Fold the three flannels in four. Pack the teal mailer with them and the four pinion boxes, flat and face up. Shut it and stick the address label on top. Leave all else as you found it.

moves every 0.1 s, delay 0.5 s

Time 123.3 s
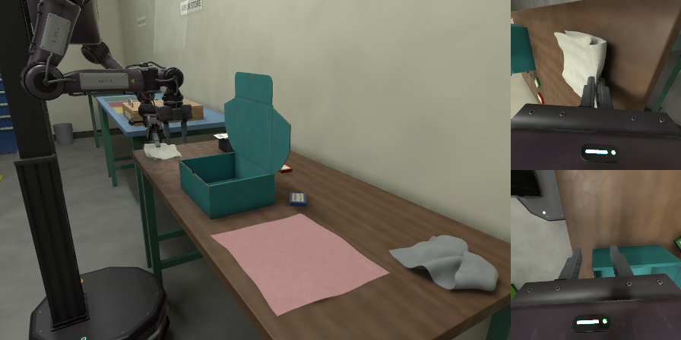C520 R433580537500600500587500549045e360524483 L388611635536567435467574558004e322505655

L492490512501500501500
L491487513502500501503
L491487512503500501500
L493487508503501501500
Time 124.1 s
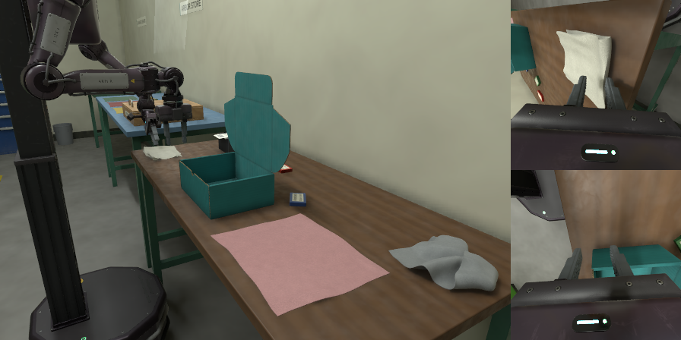C520 R433580537500600500587500549045e360524483 L385606641535569437466572560030e318500658

L500488496507510502500
L500489495508511502504
L501489495509512502500
L500489495509513502500
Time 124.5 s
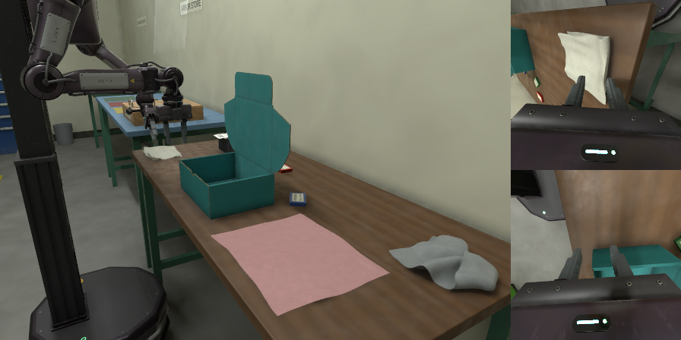C520 R433580537501600500587500549045e360524483 L383601643532573439467569565034e314496660

L501489495509513502500
L501490495510514502504
L501490494510514502500
L501491494510513503500e512496504
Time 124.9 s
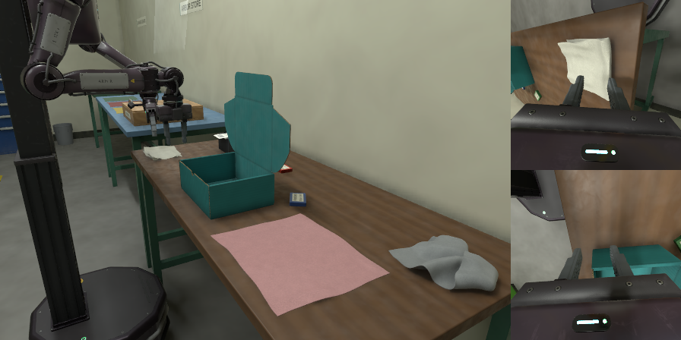C520 R433580537500600500587500549045e360524483 L383596642522579443476561576038e314492663

L502491495509513503500
L502491495509513502500
L502493494507513500500
L502493492505514498503
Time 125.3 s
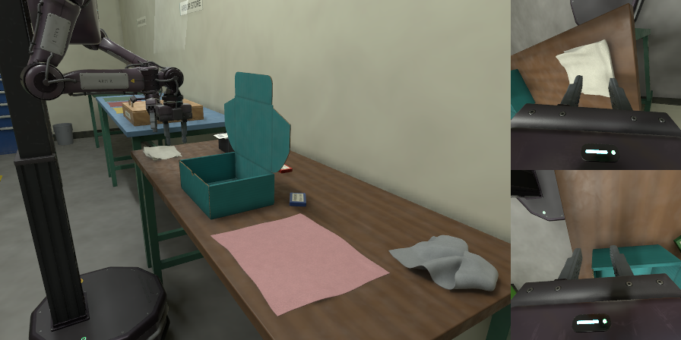C520 R433580537501600500587500549045e360524483 L384592641509588452491548587042e316490665

L503493491505515497500
L503493491505515497500
L503493490505515497500
L503493489505516497500
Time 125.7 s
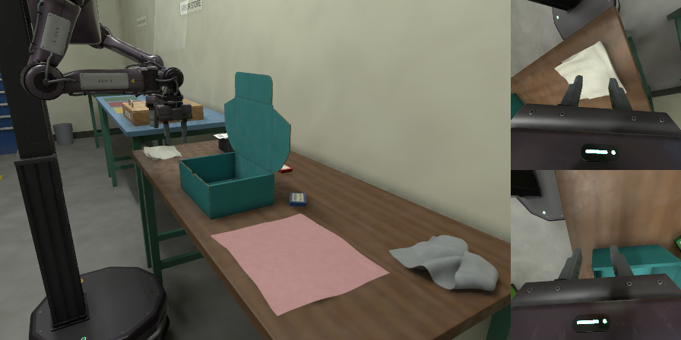C520 R433580537500600500587500549045e360524483 L384588639497594465508535593042e321489666

L503493489506517496500
L504493489506516496500
L504494488505516497500
L503494488505516497500
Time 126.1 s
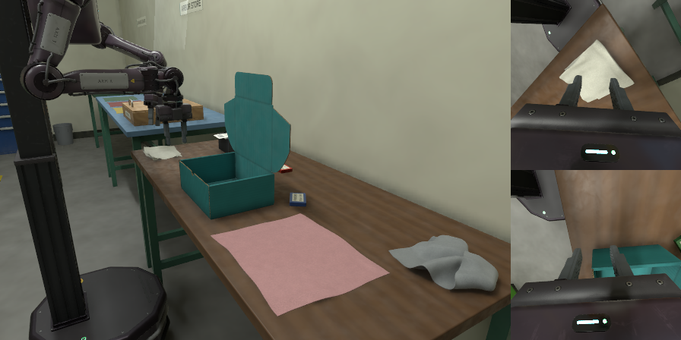C520 R433580537501600500587499549045e360524483 L386585636494596474530527591045e324489666

L503494489505515497500
L504495489505514497500
L503495490505514497500
L503495490504513497500e511497501
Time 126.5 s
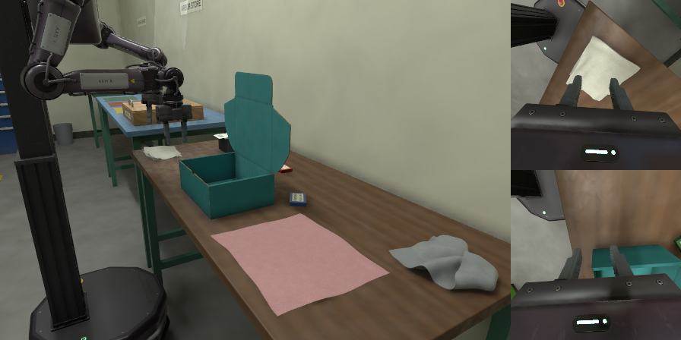C520 R433580537500600500587500549045e360524483 L387582632494598483554517583045e326489666

L503496491503511498500e513494503
L503496492503510498500e511497501
L501496493503508498500
L500497495503507499500
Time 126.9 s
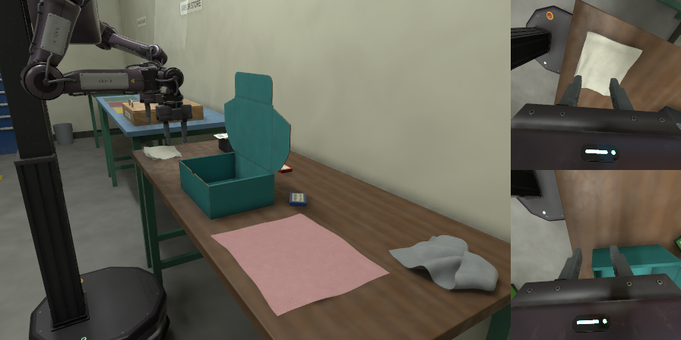C520 R433580537500600500587500549045e360524483 L389580627496600492572508569045e330490665

L500498497
hold
hold
hold
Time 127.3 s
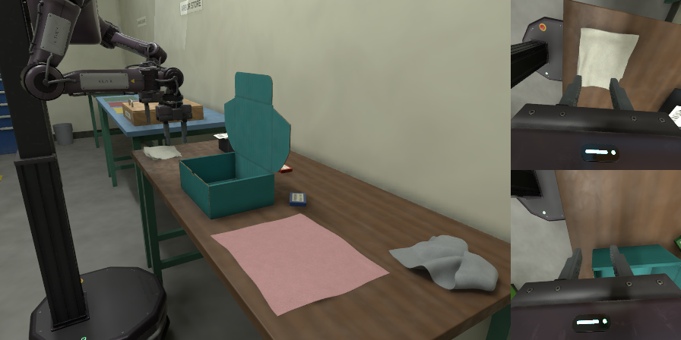C520 R433581537500600500587500549045e360524483 L391579623499600498584502555045e334489666

B500499500
B500495500
B501490500
B501484500
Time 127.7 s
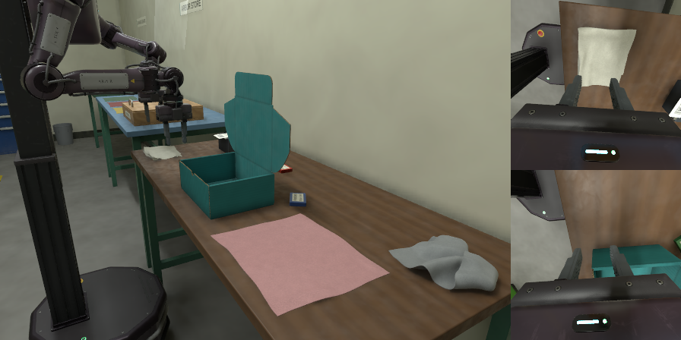C520 R433580537500600500587499549045e360524483 L391578622500600500587500549045e335489666

B501479500
L501499497 B501474500
B501469500
B501464500
B501460500
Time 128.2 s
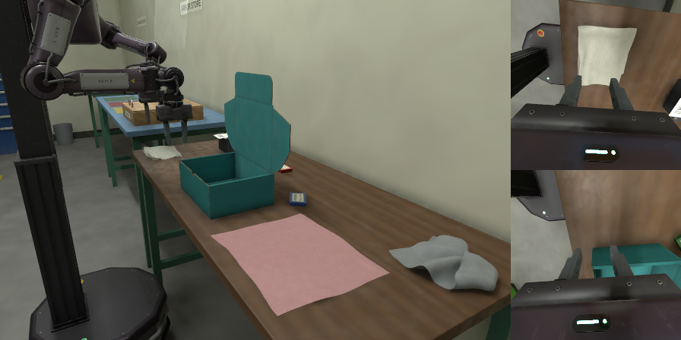C520 R434580536501600500587499549045e361524481 L392578621500600500587500549045e337489664

B501456500
B501452500
B502448500
B502444500
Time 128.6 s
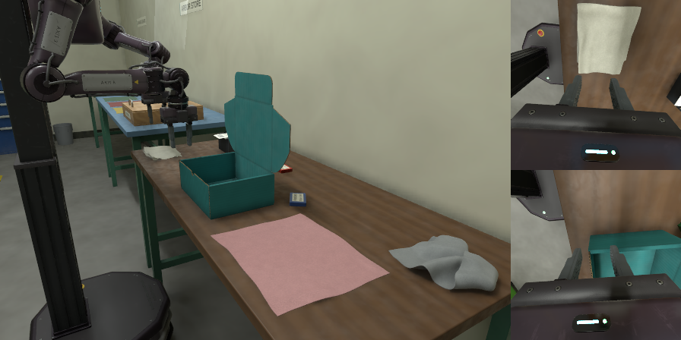C520 R440580526500600500587500549045e367524471 L398578611500600500587500549045e343489654

B502441500
B502439499
B502437499
B502436500
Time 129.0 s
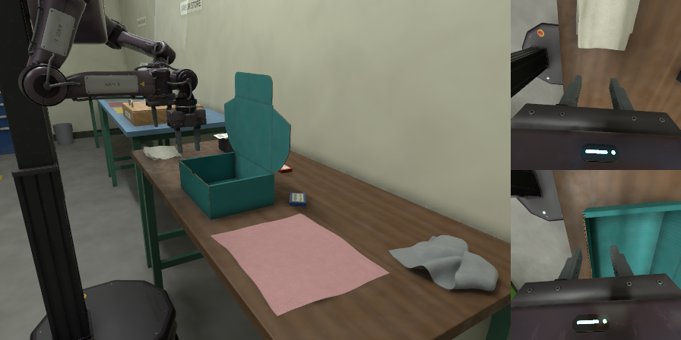C520 R450580509501600500587500549045e377524455 L408578594500600500587500549045e353489638

B502434500
B502433500
B502432500
B502432500
